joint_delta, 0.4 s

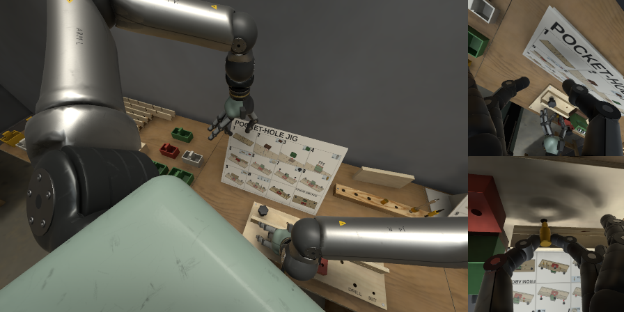R joints 83 2 -123 123 -64 -50 88, 338 32 63, 38 22 -90, -50 87 0, 11, tips 0 -16 144, 23 78 145, 0 13 146, -23 78 145. L joints 132 57 -134 117 -74 15 -73, 464 344 276, 1 0 -100, 80 -60 1, 44, tips 0 32 145, 23 -100 132, 0 -30 146, -23 -103 129. Torso joints 852. Base. Head 42 53. Camera 111 52 731, 45 40 -80, 67 -75 0

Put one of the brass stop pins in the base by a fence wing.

R491505491489521489475489t500506498i500500500m500489496r500501500 L500500500500500500500501t500500500i500496497m500500500r500500499 B500500500 E500500
